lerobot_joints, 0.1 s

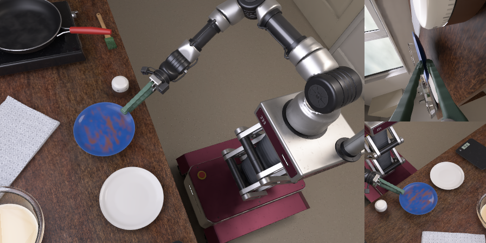R joints 83 84 55 102 68 24 -73, 618 -236 878, 87 43 -22, -20 -10 -97, 3. Torso joints 202. Camera 762 301 1810, -30 -41 -86, -92 35 15
{"j1.pos": 83.0, "j2.pos": 84.1, "j3.pos": 55.4, "j4.pos": 102.2, "j5.pos": 68.1, "j6.pos": 24.1, "j7.pos": -73.4, "grip.pos": 3, "t1.pos": 201.9}

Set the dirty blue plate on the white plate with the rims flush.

{"j1.pos": 82.6, "j2.pos": 86.5, "j3.pos": 58.1, "j4.pos": 106.6, "j5.pos": 69.5, "j6.pos": 20.3, "j7.pos": -78.0, "grip.pos": 0, "t1.pos": 202.0}
